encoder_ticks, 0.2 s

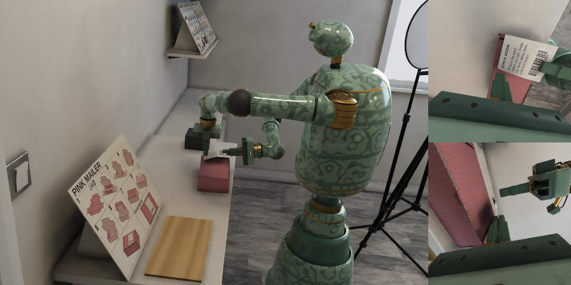R joints 51 23 -102 113 -9 -107 42, 449 -27 907, 98 15 -14, 14 2 99, 0. L joints 98 8 -110 73 122 -85 6, 526 28 918, 0 0 -100, -99 -14 0, 0. Torso joints 336. Base. Camera 269 1468 1551, 14 -92 -37, -98 -18 7
2633,2314,882,3333,1949,827,2529,0,3166,2144,801,2882,3432,1077,2120,0,336,0,0,2048

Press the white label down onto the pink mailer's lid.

2609,2235,893,3278,1955,806,2519,0,3166,2143,801,2882,3432,1077,2120,0,336,0,0,2048
